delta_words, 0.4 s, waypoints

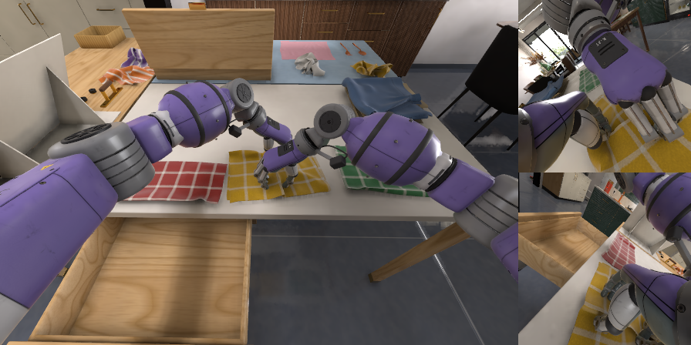R 46 437 326, -1 100 0, -100 -1 0, 38, tips 15 22 123, 21 73 125, 4 76 125, -13 73 122. L 53 436 420, 3 100 0, -100 3 0, 0, tips 16 -48 121, 21 -55 125, 4 -53 123, -13 -50 122. Base. Head 0 50. Camera 1252, 0 77 64, 100 0 0

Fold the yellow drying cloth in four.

R right 4 down 2 tipaway 0 close 28t501517497i500488498m500491499r500494500 L right 2 up 3t502492497i499510496m500502499r500500500 B500500500 E501499
